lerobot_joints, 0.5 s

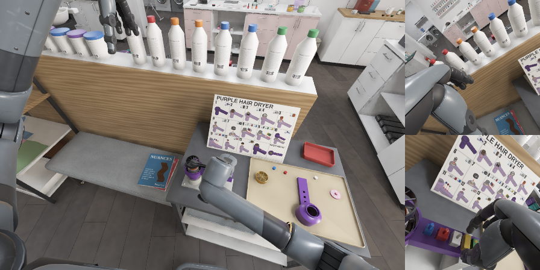R joints 18 19 -58 100 -14 -90 88, 496 -40 986, 4 0 -100, 91 -41 3, 16, tips 17 23 124, 25 68 125, 6 44 67, -13 41 60. L joints 59 59 -12 113 64 -112 44, 562 251 1471, 0 0 -100, -100 0 0, 96, tips 17 13 122, 29 -106 123, 6 -107 125, -18 -107 121. Torso joints 872. Base. Camera 128 8 1625, 66 7 -75, 10 -99 0
{"right_j1.pos": 18.1, "right_j2.pos": 19.5, "right_j3.pos": -58.4, "right_j4.pos": 100.3, "right_j5.pos": -13.6, "right_j6.pos": -89.6, "right_j7.pos": 87.8, "right_grip.pos": 17, "right_thumb_x.pos": 16.6, "right_thumb_y.pos": 23.4, "right_thumb_z.pos": 123.6, "right_index_x.pos": 25.5, "right_index_y.pos": 68.3, "right_index_z.pos": 124.9, "right_middle_x.pos": 5.6, "right_middle_y.pos": 44.0, "right_middle_z.pos": 67.5, "right_ring_x.pos": -13.4, "right_ring_y.pos": 41.4, "right_ring_z.pos": 59.7, "left_j1.pos": 59.2, "left_j2.pos": 58.5, "left_j3.pos": -11.7, "left_j4.pos": 113.3, "left_j5.pos": 63.8, "left_j6.pos": -112.1, "left_j7.pos": 43.5, "left_grip.pos": 100, "left_thumb_x.pos": 16.8, "left_thumb_y.pos": 12.6, "left_thumb_z.pos": 122.0, "left_index_x.pos": 29.1, "left_index_y.pos": -106.0, "left_index_z.pos": 123.5, "left_middle_x.pos": 5.6, "left_middle_y.pos": -106.9, "left_middle_z.pos": 124.6, "left_ring_x.pos": -18.0, "left_ring_y.pos": -107.0, "left_ring_z.pos": 121.0, "t1.pos": 872.2, "forward.pos": 0.0, "left.pos": 0.0, "turn_left.pos": 0.0}

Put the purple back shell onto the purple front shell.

{"right_j1.pos": 14.4, "right_j2.pos": 32.3, "right_j3.pos": -55.3, "right_j4.pos": 114.6, "right_j5.pos": -7.5, "right_j6.pos": -81.5, "right_j7.pos": 76.8, "right_grip.pos": 18, "right_thumb_x.pos": 16.8, "right_thumb_y.pos": 23.8, "right_thumb_z.pos": 123.6, "right_index_x.pos": 25.3, "right_index_y.pos": 68.6, "right_index_z.pos": 125.0, "right_middle_x.pos": 5.6, "right_middle_y.pos": 43.7, "right_middle_z.pos": 74.6, "right_ring_x.pos": -13.2, "right_ring_y.pos": 40.6, "right_ring_z.pos": 66.2, "left_j1.pos": 59.2, "left_j2.pos": 58.5, "left_j3.pos": -11.7, "left_j4.pos": 113.4, "left_j5.pos": 63.8, "left_j6.pos": -112.1, "left_j7.pos": 43.5, "left_grip.pos": 100, "left_thumb_x.pos": 16.8, "left_thumb_y.pos": 12.6, "left_thumb_z.pos": 122.0, "left_index_x.pos": 29.1, "left_index_y.pos": -106.0, "left_index_z.pos": 123.5, "left_middle_x.pos": 5.6, "left_middle_y.pos": -106.9, "left_middle_z.pos": 124.6, "left_ring_x.pos": -18.0, "left_ring_y.pos": -107.0, "left_ring_z.pos": 121.0, "t1.pos": 872.4, "forward.pos": 0.0, "left.pos": -0.1, "turn_left.pos": 0.0}
